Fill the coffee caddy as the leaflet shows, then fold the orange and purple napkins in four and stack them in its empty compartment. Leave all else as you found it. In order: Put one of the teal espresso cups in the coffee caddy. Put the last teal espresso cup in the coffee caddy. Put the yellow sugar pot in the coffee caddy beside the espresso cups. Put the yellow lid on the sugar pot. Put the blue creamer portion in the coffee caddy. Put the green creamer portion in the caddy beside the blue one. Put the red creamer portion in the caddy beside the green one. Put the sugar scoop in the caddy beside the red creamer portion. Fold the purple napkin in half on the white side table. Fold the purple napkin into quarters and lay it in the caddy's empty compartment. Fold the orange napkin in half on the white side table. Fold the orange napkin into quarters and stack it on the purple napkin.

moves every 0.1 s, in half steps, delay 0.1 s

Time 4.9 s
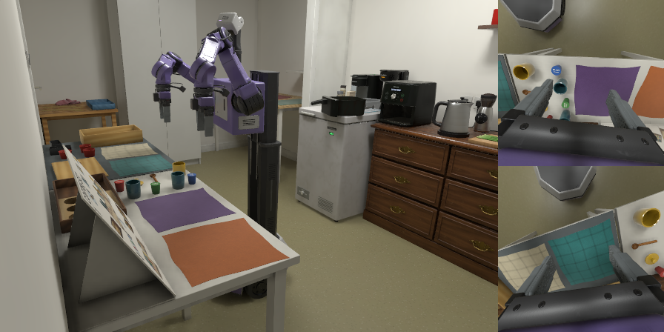C518 R402574654500600500539500408094e396511737 L460569564500600500539500408094e468487643

hold
B500500502
B500500507
B500500514
B500500522
L502500500 B500500530
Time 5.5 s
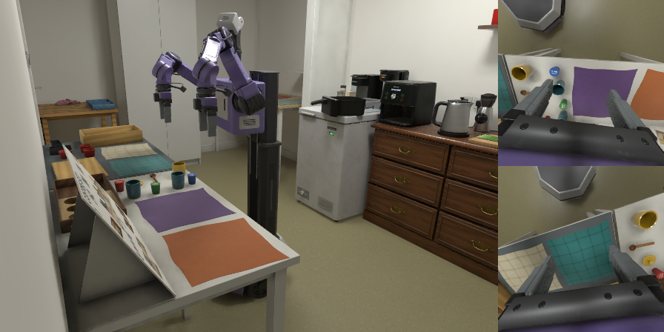C518 R404574651500600500541500409094e396511735 L463569563500600500541500409094e469487642

R502500498 B500500536
L502500500 B500500542
L502500500 B500500548
B500500555
L504500499 B500500560
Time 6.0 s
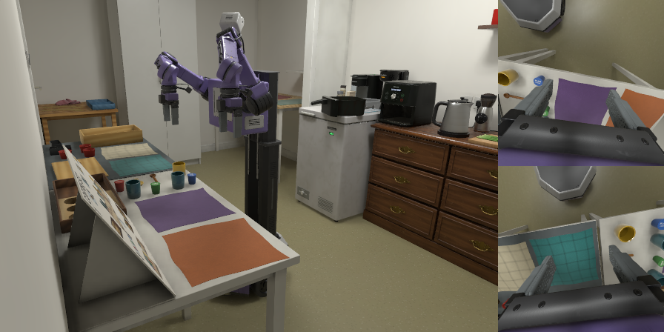C518 R414574638500600500555500416094e393511721 L486569560500600500555500416094e478487640

B500500565
B500500569
B500500573
R502500500 B500500577
B500500580
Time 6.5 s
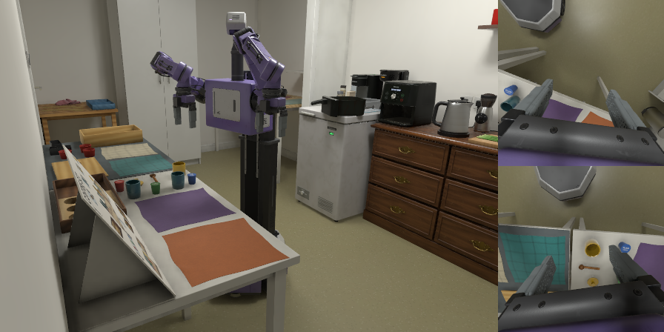C518 R434574620500600500574500433094e393511696 L524569563500600500574500433094e496487638

B500500583
B500500584
B500500585
B500500586
B500500586
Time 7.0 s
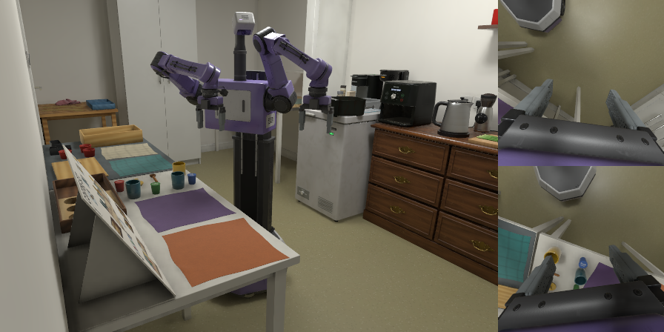C518 R464574606500600500591500459094e401511666 L567569579500600500591500459094e517487642

B500500585
L500500502 B500500584
B500500582
B500500580
B500500576
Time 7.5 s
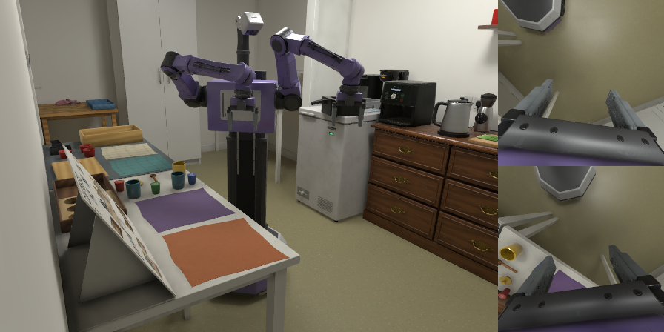C518 R497574602500600500599500489094e419511639 L603569608500600500599500489094e536486652

B500500573
B500500568
B500500564
R498498500 B500500558
L498498498 B500500552
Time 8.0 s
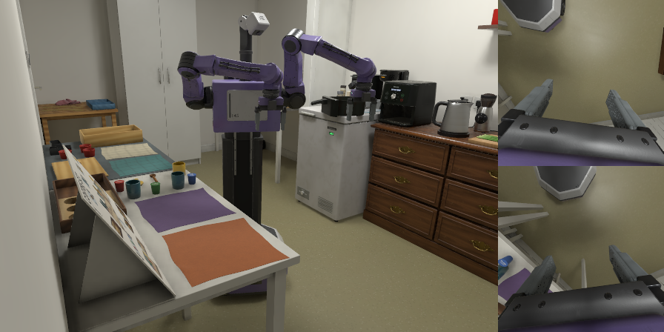C518 R524574606500600500599500515094e439511622 L625569639500600500599500515094e549486665

B500500546
B500500540
B500500534
R498500498 L500500498 B500500527
B500500520
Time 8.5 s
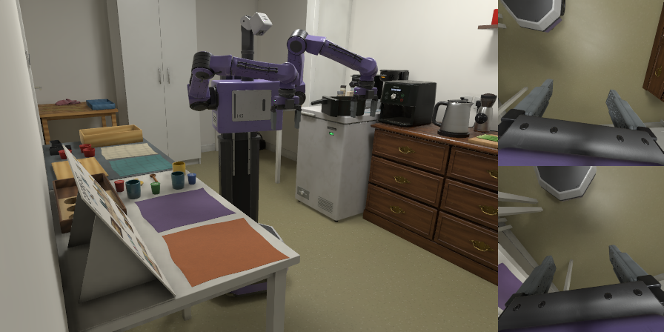C518 R539574612500600500596500530094e454511614 L634569660500600500595500530094e555486675

B500500513
L498500498
B504500501
R498500500 B511500499
B520500499
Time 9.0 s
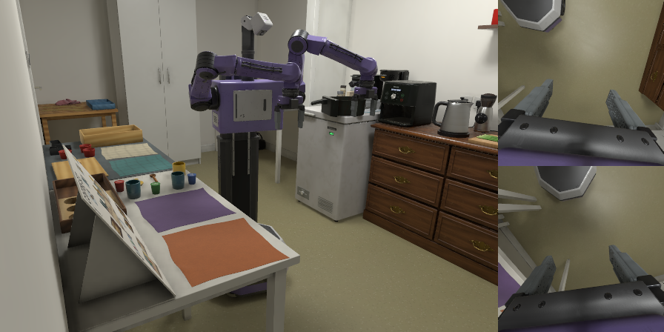C518 R542574613500600500594500533094e458511612 L635569664500600500594500533094e557487677

B528500499
B536500500
B544500500
B550500500
B556500499
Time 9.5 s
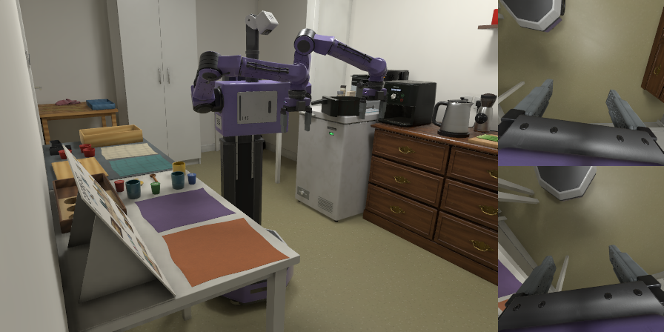C518 R548574595500600500595500533094e463511597 L641569646500600500594500533094e562487662

B561500499
B566500500
B568500500
B570500500
B572500499
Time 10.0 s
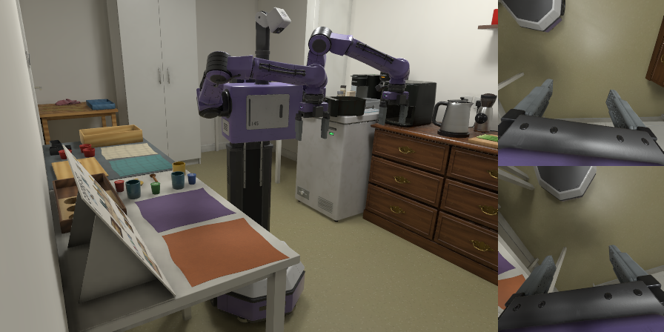C518 R559574562500600500595500532094e474511565 L652569613500600500595500533094e573487630

B572500499
B570500499
B568500500
B565500500
B561500500
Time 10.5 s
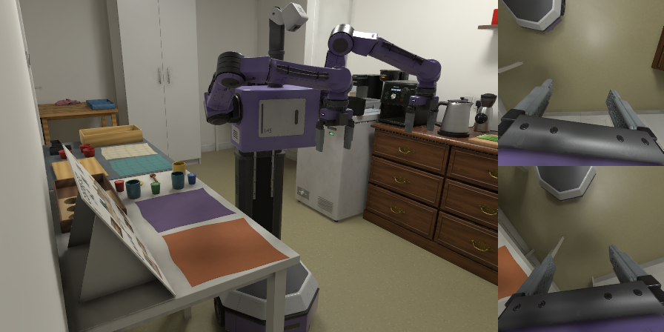C518 R571574527500600500595500532094e486511530 L664569577500600500595500532094e585487595

B556500500
B550500500
B543500499
B535500499
B527500500
